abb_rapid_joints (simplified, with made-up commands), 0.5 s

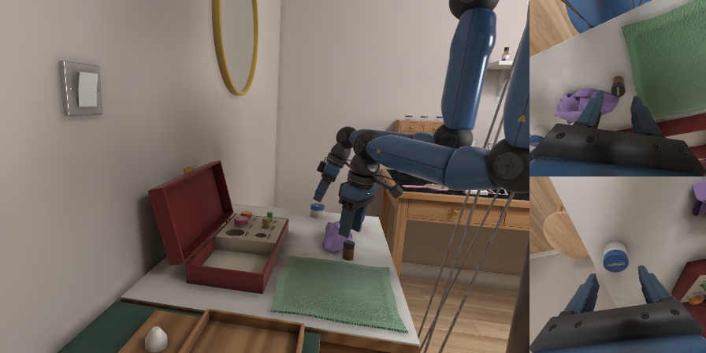R joints 27 -5 98 10 -73 -29, 449 -363 82, 37 0 -93, 0 100 0, 70. L joints -45 -3 98 -2 -88 15, 347 -38 84, 12 -7 -99, 50 87 0, 49. Torso joints 794. Base. Camera 388 845 404, 21 -96 -21, -98 -22 3
T_ROB_R: MoveAbsJ [27.2,-5.4,97.7,10.2,-72.8,-28.7], v10, fine, tool0;
T_ROB_R: g_MoveTo 70.2;
T_ROB_L: MoveAbsJ [-44.8,-2.8,97.9,-2.0,-87.6,14.6], v10, fine, tool0;
T_ROB_L: g_MoveTo 49.0;
Set_torso [794.1];
Set_base [0.0,0.0,0.0];

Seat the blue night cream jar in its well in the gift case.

T_ROB_L: MoveAbsJ [-44.4,-2.8,90.8,-1.8,-80.2,14.5], v80, fine, tool0;
T_ROB_L: g_MoveTo 26.0;
Set_base [0.0,-0.1,0.0];
